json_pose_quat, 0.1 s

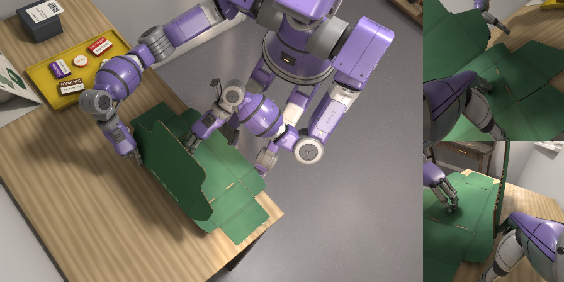R 544 -257 48, -29 -2 -96, 41 90 -15, 72, tips 15 -12 123, 12 106 123, 6 44 75, -10 40 66. L 370 -110 19, -3 1 -100, -96 26 3, 96, tips 15 12 123, 21 -106 124, 4 -106 125, -13 -107 122. Base. Camera 998 166 1201, -47 -17 -87, -54 83 13
{"right": {"position": [0.544, -0.257, 0.048], "rotation": [0.140, -0.217, -0.965, 0.044], "gripper": 0.072, "thumb": [0.015, -0.012, 0.123], "index": [0.012, 0.106, 0.123], "middle": [0.006, 0.044, 0.075], "ring": [-0.010, 0.040, 0.066]}, "left": {"position": [0.370, -0.110, 0.019], "rotation": [0.009, 0.607, -0.795, -0.010], "gripper": 0.096, "thumb": [0.015, 0.012, 0.123], "index": [0.021, -0.106, 0.124], "middle": [0.004, -0.106, 0.125], "ring": [-0.013, -0.107, 0.122]}, "base": [0.000, 0.000, 0.000]}

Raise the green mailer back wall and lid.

{"right": {"position": [0.531, -0.254, 0.059], "rotation": [0.133, -0.213, -0.967, 0.045], "index": [0.016, 0.106, 0.124]}, "left": {"position": [0.370, -0.109, 0.009], "rotation": [0.023, 0.604, -0.796, -0.028], "thumb": [0.016, 0.012, 0.123], "index": [0.021, -0.106, 0.125], "middle": [0.005, -0.113, 0.125], "ring": [-0.012, -0.106, 0.122]}}
